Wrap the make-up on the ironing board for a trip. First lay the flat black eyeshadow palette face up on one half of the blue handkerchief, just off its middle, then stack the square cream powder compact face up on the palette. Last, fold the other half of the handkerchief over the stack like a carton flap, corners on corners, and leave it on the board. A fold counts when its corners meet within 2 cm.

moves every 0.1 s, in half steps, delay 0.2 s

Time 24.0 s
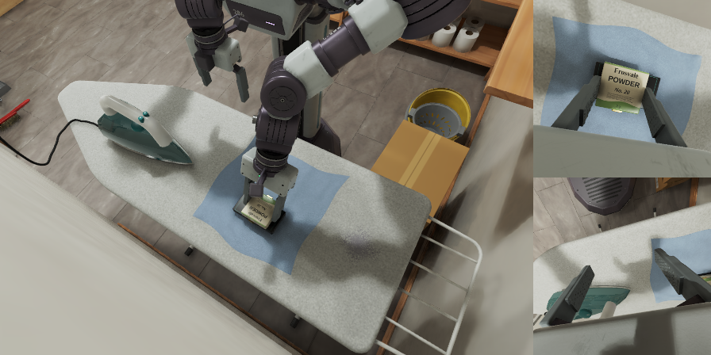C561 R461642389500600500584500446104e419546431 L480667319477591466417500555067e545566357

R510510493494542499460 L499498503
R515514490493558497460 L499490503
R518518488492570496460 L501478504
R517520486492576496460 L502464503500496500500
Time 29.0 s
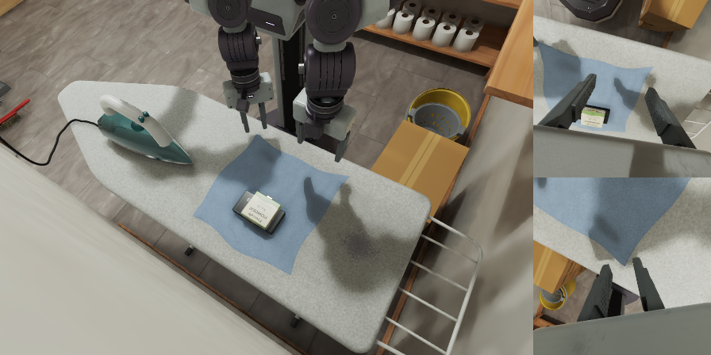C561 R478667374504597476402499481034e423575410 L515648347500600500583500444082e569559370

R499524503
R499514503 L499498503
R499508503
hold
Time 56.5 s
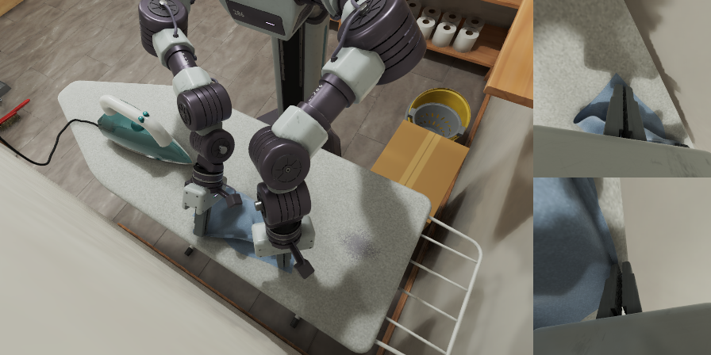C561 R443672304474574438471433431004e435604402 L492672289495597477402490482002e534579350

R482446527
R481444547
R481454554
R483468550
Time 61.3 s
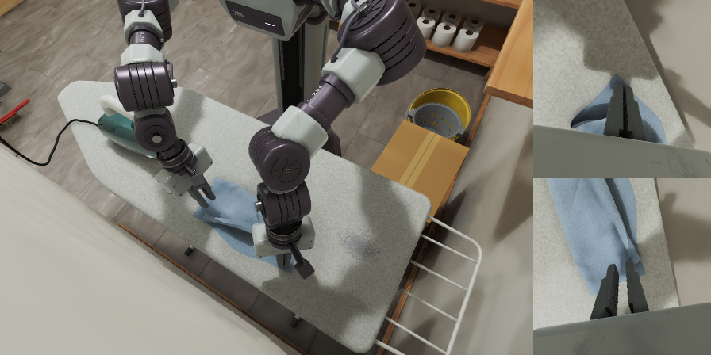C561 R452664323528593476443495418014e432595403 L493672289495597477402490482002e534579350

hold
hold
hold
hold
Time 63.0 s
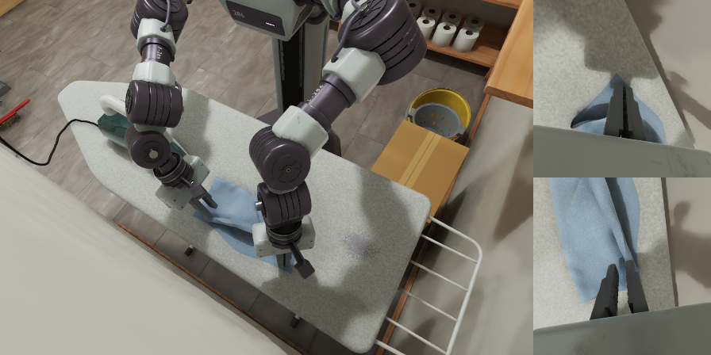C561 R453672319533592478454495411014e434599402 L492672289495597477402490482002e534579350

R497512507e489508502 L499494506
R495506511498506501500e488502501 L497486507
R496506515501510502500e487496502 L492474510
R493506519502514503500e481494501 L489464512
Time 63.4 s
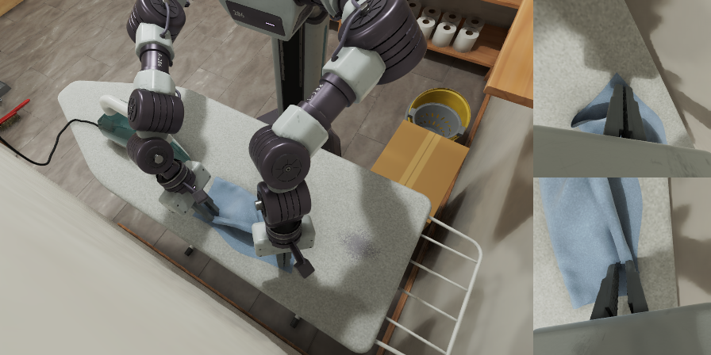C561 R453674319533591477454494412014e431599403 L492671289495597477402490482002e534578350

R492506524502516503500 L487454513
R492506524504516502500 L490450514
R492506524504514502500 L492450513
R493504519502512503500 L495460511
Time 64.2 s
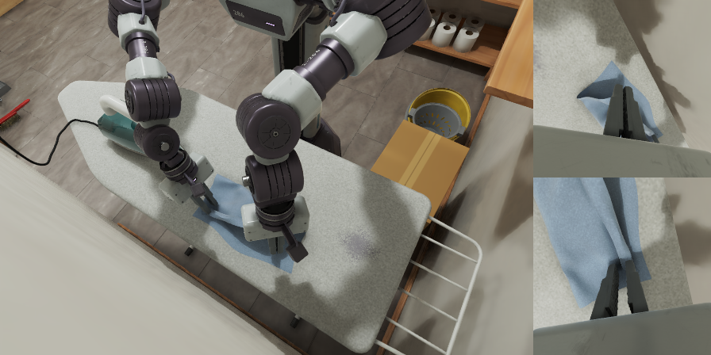C561 R451674323527592473440494420013e422594405 L489657292495597476402490482002e533570354

L501498504
hold
hold
R495504503504500499521 L500498500
R492502498 L501498497
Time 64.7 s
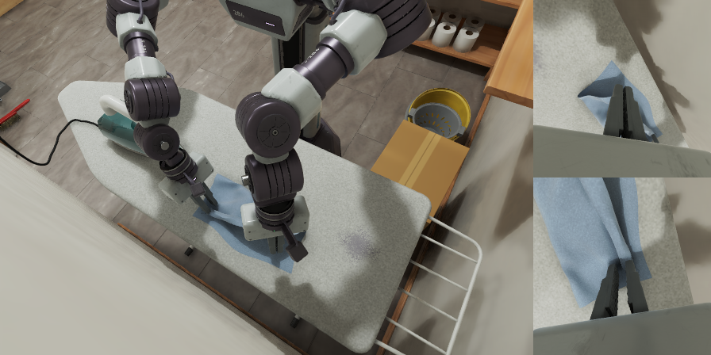C561 R451674323527592473440494420014e421594405 L490657292495597477402490482002e533570354

R488500496503500498500 L504498495
R491500497 L504498492
L503498493
R498504504 L502498496
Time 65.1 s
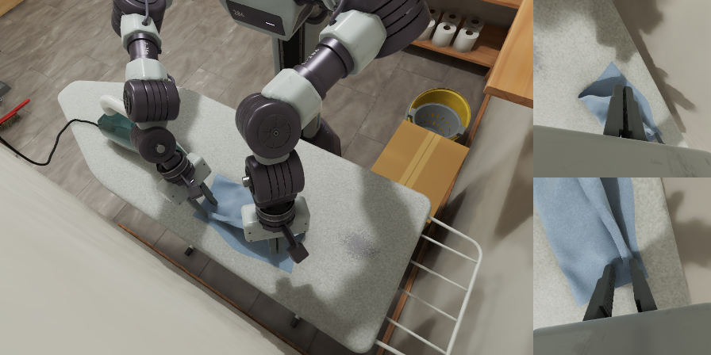C561 R449673322528593475440497420033e425596404 L490657291495597477402490482002e533570354

hold
hold
hold
hold
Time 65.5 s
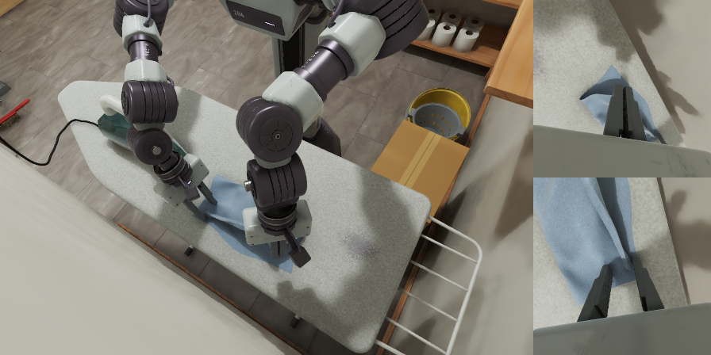C561 R449673322528593475440497420034e425596404 L491657290495597477402490482002e533571354

hold
L501500502499490503500
L502500503501478504500
L505500504501460509500
L505498504503446512500
L505500504504436517500e508524490
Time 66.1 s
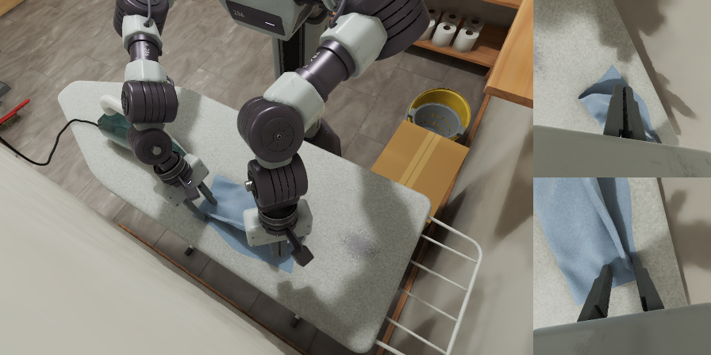C561 R449673322528593475440497420034e425596404 L491657290495597476406487468002e533571353

L505502504504430517500
L506502506504426517500
L506500506504428517500
L504502507505428518500
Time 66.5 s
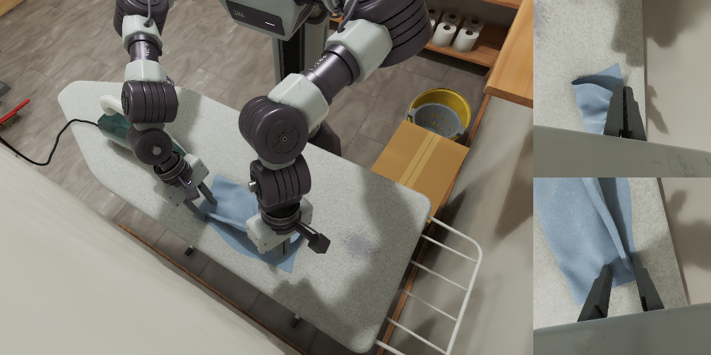C561 R449673322528593475440497420034e425596404 L492657290495597477433479429002e536575352

L504502507505426518500
L502502506503426519500e499506496
L500500507502426518500
L501500509504428517500e497500499
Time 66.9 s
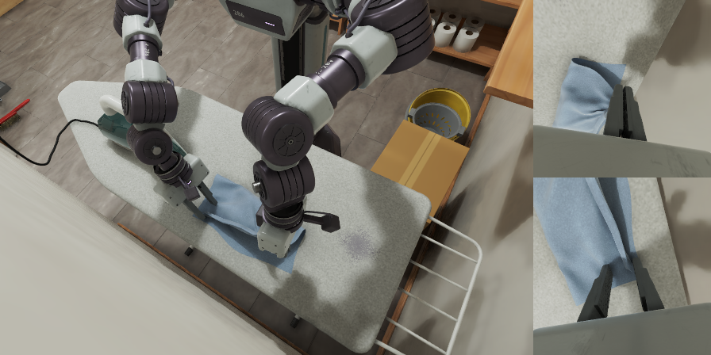C561 R449673322528593475440497420034e425596404 L493658291494597477479476405002e538576351

L500500507505426518500e497502499
L500502507505426518500e496498501
L499500506505426518500
L499500506504426517500
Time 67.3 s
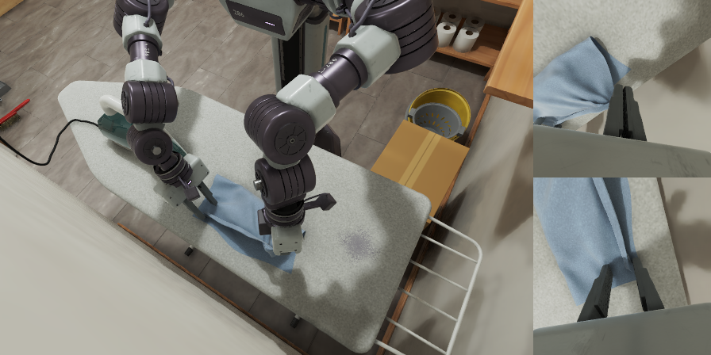C561 R449673322528593475440497420034e425596404 L493658292494597477530480407002e539576352

L499502506504426517500e494504499
L498502504504428517500
L497502502502428518500
L497502502502430518500e493504497
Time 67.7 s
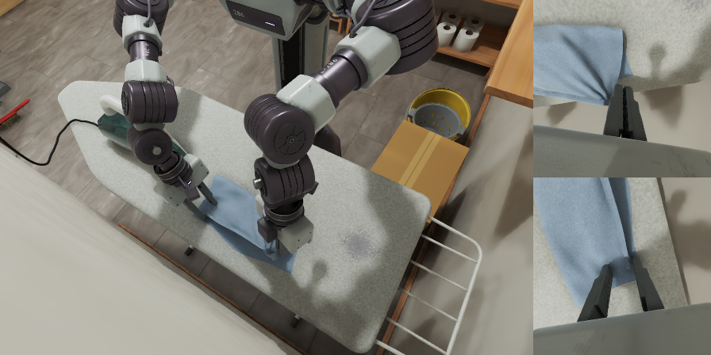C561 R449673322528593475440497420034e425596404 L493659293495597477574488433003e539576352

L497502502504434517500
L498500501503450512500
L498500501503466508500
R497506507503500501500 L501500502499482503500
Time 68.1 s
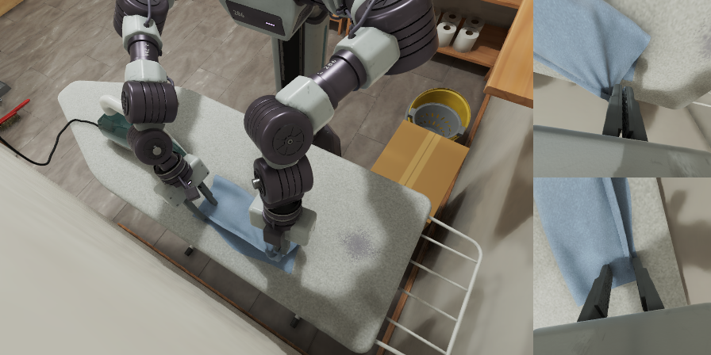C561 R449673322528592475440497420034e425596404 L492660293494597477594498467004e539577351

hold
hold
hold
hold
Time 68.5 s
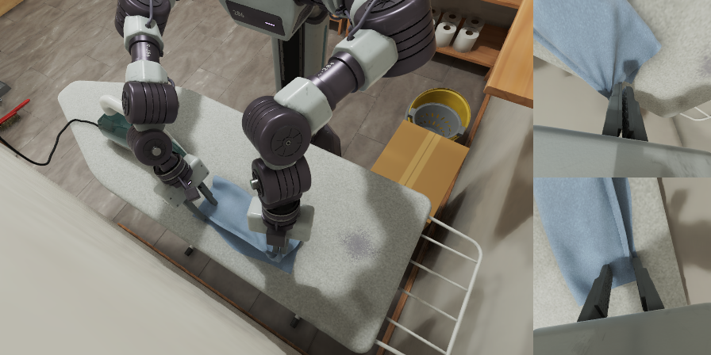C561 R449673322529593476440497420034e426596404 L492660293494597477598501478004e539577351

L504500502499512498500
L506502506498524494500
L509504506497544488500
L509506506496562483500
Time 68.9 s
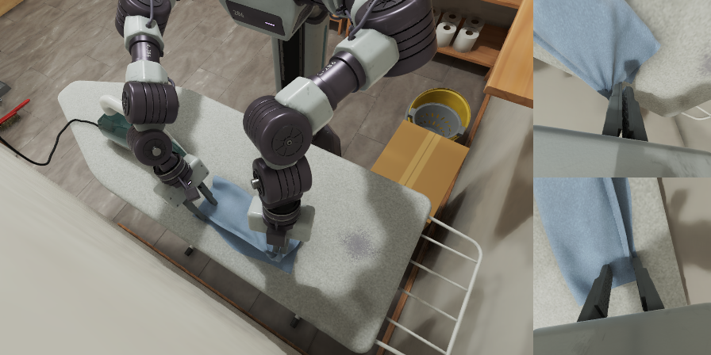C561 R449673322529593476440497420034e426596404 L492660293494597477596499471004e539577351

L509510503495574482500
L507512500495578482500
L505516497495580482500
L500516493494580480500
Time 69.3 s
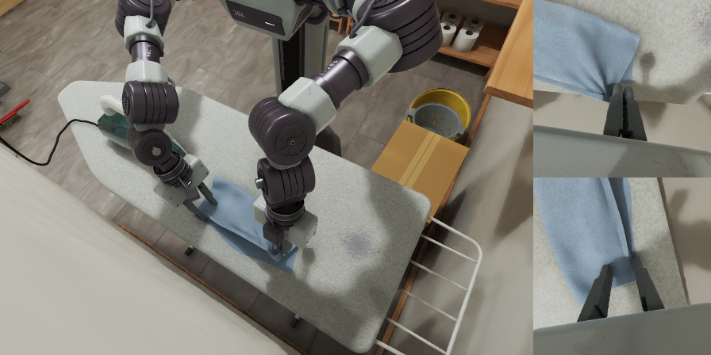C561 R449673322528593476440497420034e426596404 L494663293494597477567487427002e540575352

L498518489494580480500
L496520486496578479500
L493524483497578481500
L491526482495576482500
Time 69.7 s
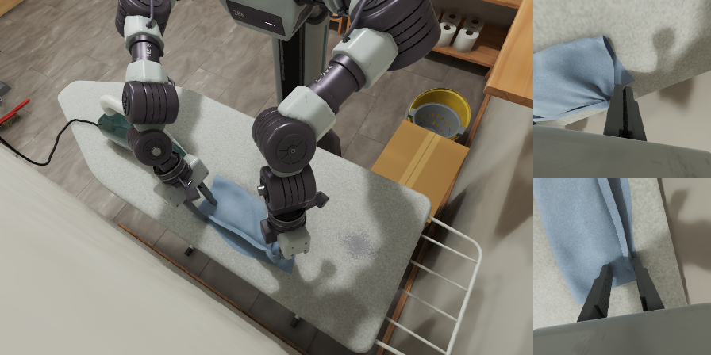C561 R449673322528593476440497420034e426596404 L494667291495597477517478404002e536575352

L492526484496570483500e473520492
L493522486496558486500e481528489
L494516492497538492500e489526491
L498512497498520497500e493520493
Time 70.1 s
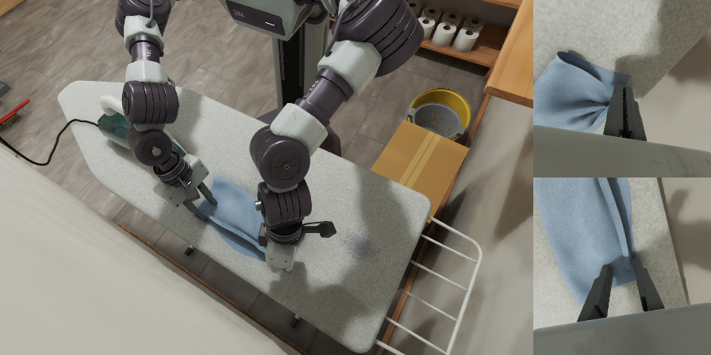C561 R449673322528593476440497420034e426596404 L492672287495597477471476407002e531578351

L500504500499506498500
hold
L499498503
hold
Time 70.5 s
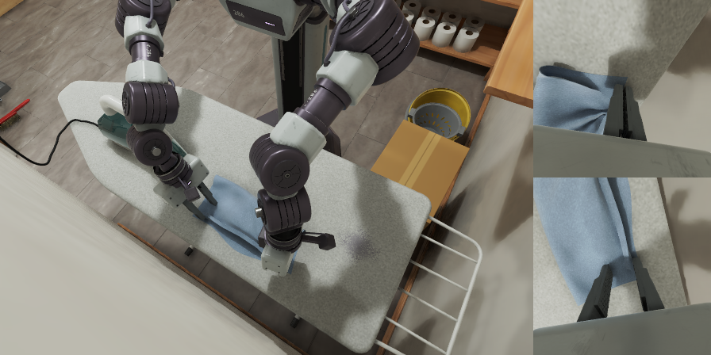C561 R449673322528593476440497420034e426596404 L492673287495597477466476409002e531579350

hold
L499498503500500500528
hold
hold
hold
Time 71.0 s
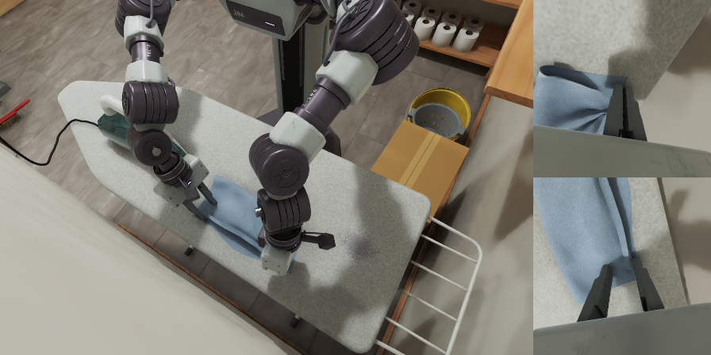C561 R449673322528593476440497420034e426596404 L492674287495597477466476409012e531579350

hold
hold
L499500503
hold
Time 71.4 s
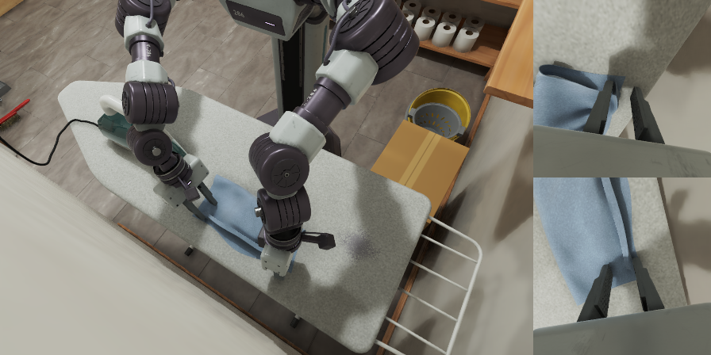C561 R449673322528593476440497420034e426596404 L492673286495597477466476409030e531579350

L499498503
L499496503
L499484503
L499468506
L497450509
L496438515e501474509
L493440519e502476511
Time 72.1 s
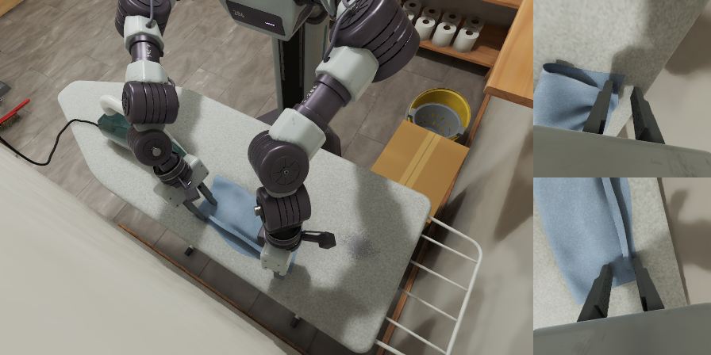C561 R449673322528593476440497420034e426596404 L492669287495597477466477409030e531576351

L493452519e501480509
L496472515e496490505
L497486509
hold
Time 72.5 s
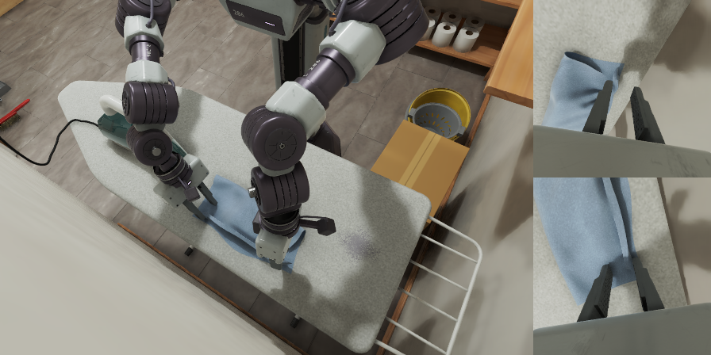C561 R449673322528593476440497420034e426596404 L491658290494597477466476409030e533571353

L499498503
hold
R499504506
R498498504
R494490502
R490472499
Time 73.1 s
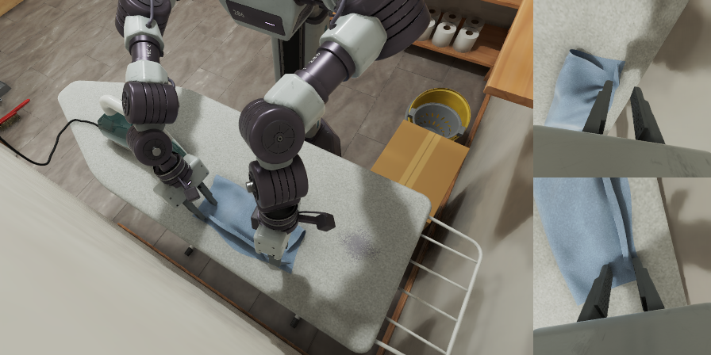C561 R449673322528593476440497420034e427596404 L491658290495597477466476409030e533571354

R486454500
R485448503
R486456507 L501496504
R491474508
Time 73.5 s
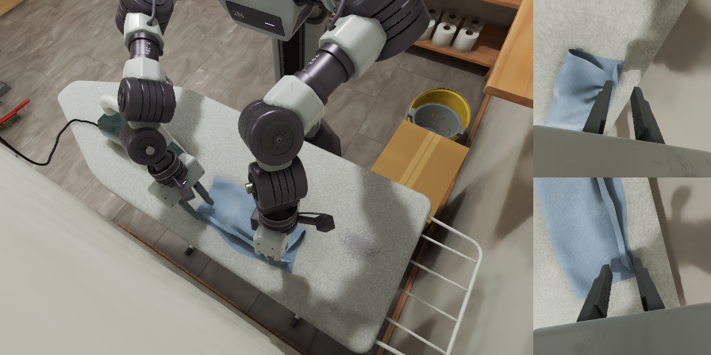C561 R447667320528593476440497420034e428593404 L491658290495597477466477409030e533571354

R496490508
hold
hold
hold
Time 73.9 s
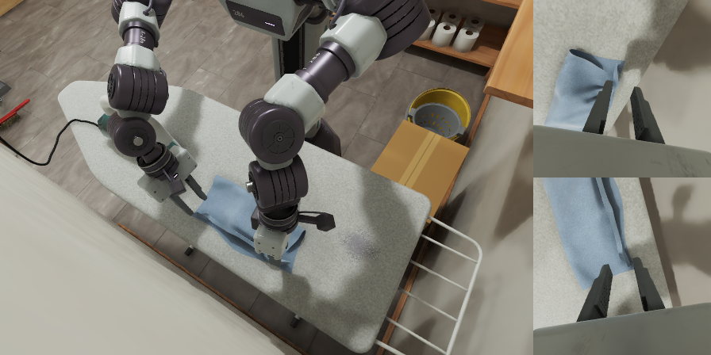C561 R445663321528593476440497420034e428591404 L491658290495597477466477409030e533571354

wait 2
R499498506
hold
R499498506
hold
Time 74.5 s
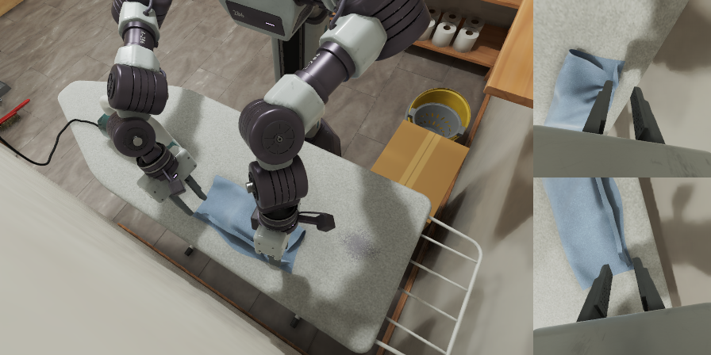C561 R445663320528593476440497420034e428591404 L491658290495597477466476409030e533571354

hold
L496510498497500502477
L493526493492500506500
L491544487488498508500
L490552485487498509500
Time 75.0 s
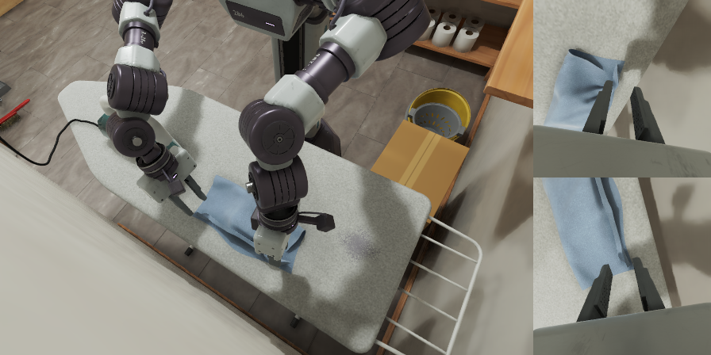C561 R445662320528593476440497420034e428591404 L490659290494597476466475409030e534572353

L493552490490500507500
L495546496493500504500
L497534502
L499524503
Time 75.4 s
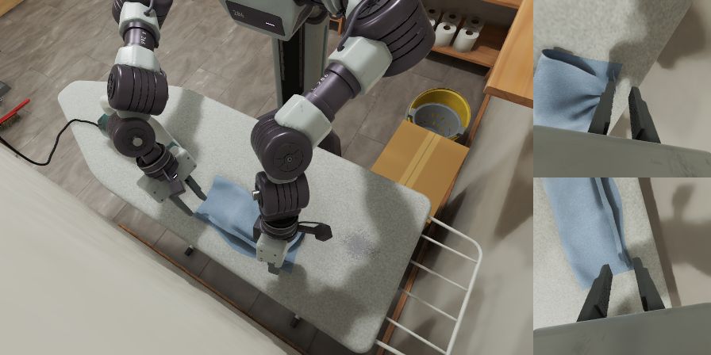C561 R445663320528593476440497420034e428591404 L489671286489594469468467411011e537578351

L500512500
L499506496
L498502489
L497500485
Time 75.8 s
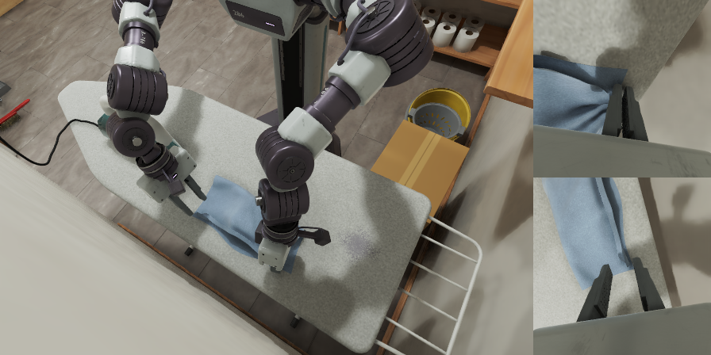C561 R445662320528593476440497420034e428591404 L488674286489594468468466411005e536580350

L497498488
L497494492
L497480499
L496462505
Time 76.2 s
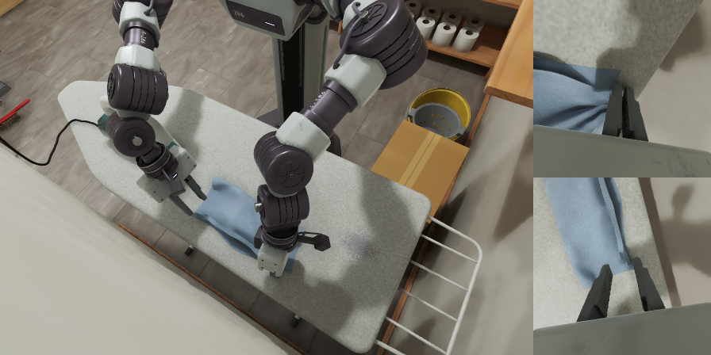C561 R445663320528593476440497420034e428591404 L488674284489594468468466411005e534581350

L491444516
L486438526
L484446527
L485460524
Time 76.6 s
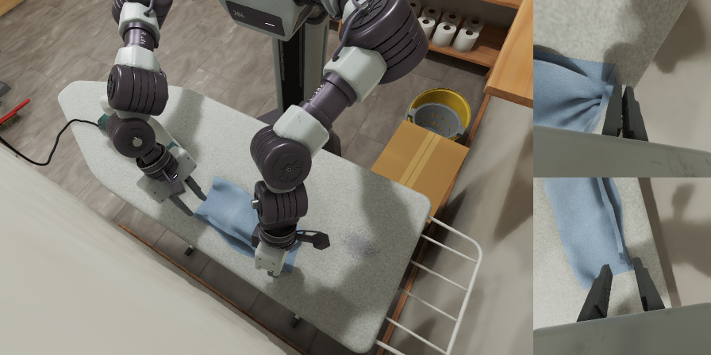C561 R445663320528593476440497420034e428591404 L487667284489594468468466411005e535576351

L491480516
hold
hold
hold
